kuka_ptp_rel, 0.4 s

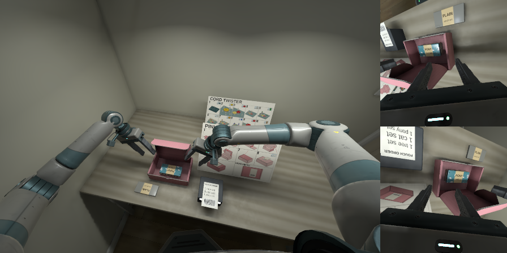R joints 63 39 -93 119 -121 59 -81, 496 -57 148, 12 40 -91, 25 87 42, 70. L joints 39 37 -43 95 75 -92 24, 568 189 148, -12 -40 -91, 26 87 -42, 70. Torso joints 882. Base. Camera 135 -7 806, 68 -6 -73, -9 -100 0

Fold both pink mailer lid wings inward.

R: PTP_REL {A1 6.20, A2 4.00, A3 -0.02, A4 5.77, A5 6.96, A6 9.33, A7 0.83}
L: PTP_REL {A1 5.10, A2 3.37, A3 -0.49, A4 1.77, A5 -1.33, A6 -5.85, A7 1.58}
L: GRIP(70.0)
